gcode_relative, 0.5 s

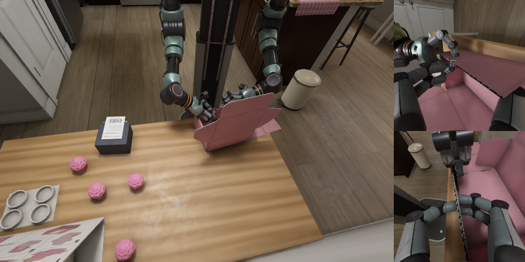R 329 -21 840, -15 78 -61, 98 19 0, 0, tips 0 -11 128, 12 4 129, -12 5 130. L 321 26 865, 24 -85 -47, -5 48 -88, 45, tips 0 33 130, 12 -30 130, -12 -30 130. Base. Camera 913 -143 1506, -59 6 -81, 1 100 6

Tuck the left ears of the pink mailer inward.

T2 G91 G1 X-3.3 Y-1.1 Z0.6 A-0.1 B-0.1 C-1.9 S42.0
T2 M100 (thumb) 0.0 -2.1 -0.4
